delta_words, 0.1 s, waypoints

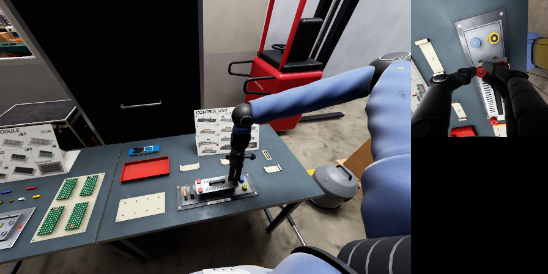R 141 681 444, 0 100 0, -11 1 -99, 9, tips 0 -16 176, 15 14 177, -15 16 177. Base. Head -12 43. Camera 781, 0 69 73, 100 0 0

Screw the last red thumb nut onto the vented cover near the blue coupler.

R left 2 up 1 near 3 cw 35 close 9t500521489i500487495m500484494 B500500500 E499500
